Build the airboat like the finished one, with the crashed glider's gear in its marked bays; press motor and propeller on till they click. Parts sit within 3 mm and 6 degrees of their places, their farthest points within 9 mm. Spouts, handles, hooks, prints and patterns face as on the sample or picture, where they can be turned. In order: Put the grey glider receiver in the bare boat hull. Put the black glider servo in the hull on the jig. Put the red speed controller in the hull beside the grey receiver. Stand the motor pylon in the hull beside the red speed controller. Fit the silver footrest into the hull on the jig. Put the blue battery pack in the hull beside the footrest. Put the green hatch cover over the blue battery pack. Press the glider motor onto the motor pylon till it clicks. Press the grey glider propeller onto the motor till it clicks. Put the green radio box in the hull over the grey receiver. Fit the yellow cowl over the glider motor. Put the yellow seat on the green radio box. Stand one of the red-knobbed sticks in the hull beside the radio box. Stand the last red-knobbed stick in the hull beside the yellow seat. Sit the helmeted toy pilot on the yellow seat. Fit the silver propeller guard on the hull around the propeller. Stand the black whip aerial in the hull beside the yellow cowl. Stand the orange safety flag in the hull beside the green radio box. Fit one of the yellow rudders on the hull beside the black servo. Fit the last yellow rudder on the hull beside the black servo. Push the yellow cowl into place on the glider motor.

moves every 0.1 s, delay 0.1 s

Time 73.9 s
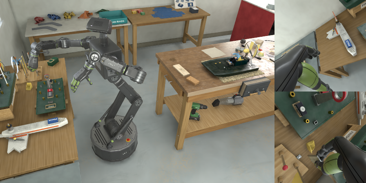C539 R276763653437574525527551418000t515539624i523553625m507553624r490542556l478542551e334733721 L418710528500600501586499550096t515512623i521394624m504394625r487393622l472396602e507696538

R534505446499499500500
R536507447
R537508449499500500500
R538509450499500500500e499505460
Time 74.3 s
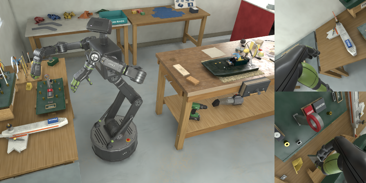C539 R291766629437574524528550418000t515539624i523553625m507553624r490542556l478542551e331736705 L418710528500600501586499550096t515512623i521394624m504394625r487393622l472396602e507696538

R538510451
R540510451498500500500
R541511453
R542512454
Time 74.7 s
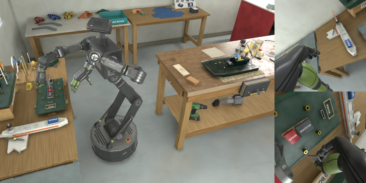C539 R307770607437574523528549418000t515539624i523553625m507553624r490542556l478542551e332739687 L418710528500600501586499550096t515512623i521394624m504394625r487393622l472396602e507696537

R542513455
R541514459499499499500
R537514464
R527514474
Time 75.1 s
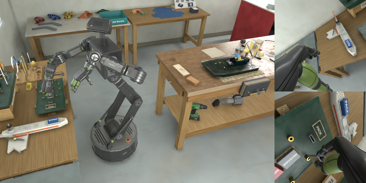C539 R325776588438575523528549417000t515539624i523553625m507553624r490542556l478542551e337742668 L418710528500600501586499550096t515512623i521394624m504394625r487393622l472396602e507696537

R517514485
R507508495
R502502500
hold
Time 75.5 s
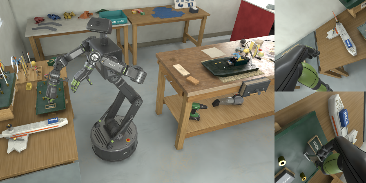C539 R333782579438575523529548417000t515539624i523553625m507553624r490542556l478542551e342745660 L418710528500600501586499550096t515512623i521394624m504394625r487393622l472396602e507695538

hold
hold
hold
R500499502
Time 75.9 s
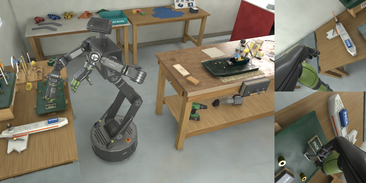C539 R333782579438575522529548417000t515539624i523553625m507553624r490542556l478542551e342745661 L418710528500600501586499550096t515512623i521394624m504394625r487393622l472396602e507695538

R500499503
hold
hold
hold
R500500501
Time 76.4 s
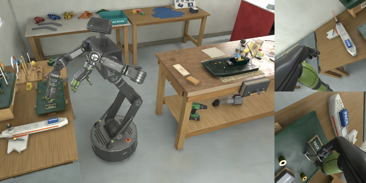C539 R333782580438575522529548417000t515539624i523553625m507553624r490542556l478542551e342745661 L418710528500600501586499550096t515512623i521394624m504394625r487393622l472396602e507695538

R500502502499499498500
R500504502
R500505503
R501505502
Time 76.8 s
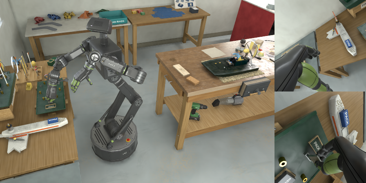C539 R333783580439577521530547417000t515539624i523553625m507553624r490542556l478542551e342746662 L418710528500600501586499550096t515512623i521394624m504394625r487393622l472396602e507695538

R501505501
R500505501
R500505501
R500506502
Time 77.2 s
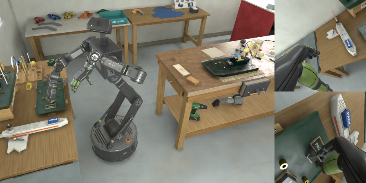C539 R333785580439576521530547417000t515539624i523553625m507553624r490542556l478542551e342747662 L418710528500600501586499550096t515512623i521394624m504394625r487393622l472396602e507695538

R500507502
R499507503
R500506502
hold
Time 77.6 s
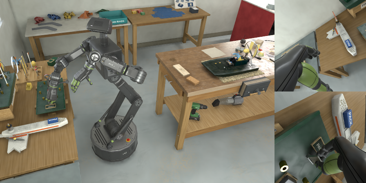C539 R333787580439576521530547417000t514538624i523553625m507553624r490542556l478542551e342748662 L418710528500600501586499550096t515512623i521394624m504394625r487393622l472396602e507695538

R500499502
Rm499490495r500501500
hold
hold
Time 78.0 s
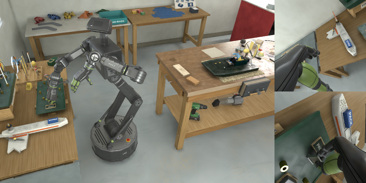C539 R333787580439576521530547417000t515538624i523553625m507553624r490543556l478542551e343748662 L418710528500600501586499550096t515512623i521394624m504394625r487393622l472396602e507695538

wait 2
Rt502516494i499491496m498493497
Rt500503499i500498499m500499499
Rt500498500i500502500m500502500
Rt500497500i500504500m501504500
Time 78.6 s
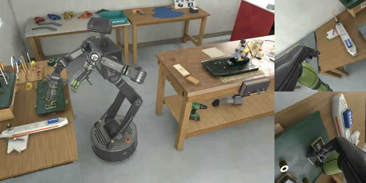C539 R333787580439576521530547417001t515538624i524553625m507553625r490543556l478542551e342748662 L418710528500600501586499550096t515512623i521394624m504394625r487393622l472396602e507695538

R500499502t500494500i500508500m500508500r500499501l500499501
Rt501494500i500508500r500500503
Rt501497500i500505500r500498506l501498505
Rm499502501r500499504l501499504
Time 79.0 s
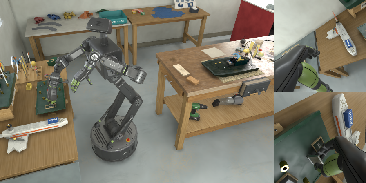C539 R333787580439577521530547417013t515532624i523560625m507561624r490542557l478541552e342748662 L418710528500600501586499550096t515512623i521394624m504394625r487393622l472396602e507695538

Rr500497504l501498504
Rr500498503l501499503
Rr500499503
Rl500500502
R503495500r500501502
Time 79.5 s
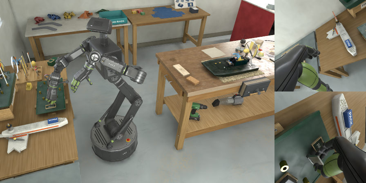C539 R333787580439577521530547417016t515531624i524562625m506563625r490540564l479538558e342748662 L418710528500600501586499550096t515512623i521394624m504394625r487393622l472396602e507695538

R509488498
R514480497500498499500t500490500i500510500m500510500l500501501
R519471498499495496500t500478500i500522500m500522500
R520462502498490492500t500468500i500532500m500532500
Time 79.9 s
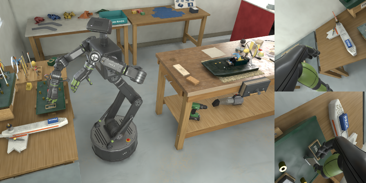C539 R337781579440577520533547418027t515526624i524568625m506568626r490540566l479539559e343746660 L418710528500600501586499550096t515512623i521394624m504394625r487393622l472396602e507695538

R516453510497482487500
R511451515497479485500
R507459515498482487500
R505471510499488491500e492484506
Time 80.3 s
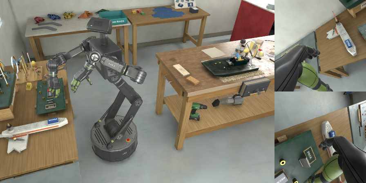C539 R344763582452587503560535428083t515498624i524596625m506596626r490540566l479539560e339741663 L418710528500600501586499550096t515512623i521394624m504394625r487393622l472396602e507695538

R503486505
hold
hold
R500499501500500500500
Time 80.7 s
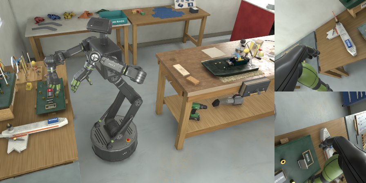C539 R345758583456590499567531432084t515497624i524596625m506597626r490540566l479539560e337737665 L418710528500600501586499550096t515512623i521394624m504394625r487393622l472396602e507696538

hold
hold
B502500502
B508500510
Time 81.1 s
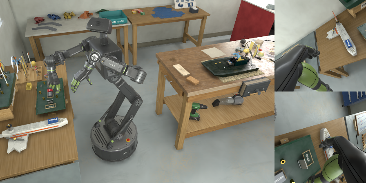C539 R345758583457590499567531433084t515497624i524596625m506597626r490540566l479539560e337737665 L418710528500600501586499550096t515512623i521394624m504394625r487393622l472396602e507695538

B519499523
B531499537
B541500548
B548500557
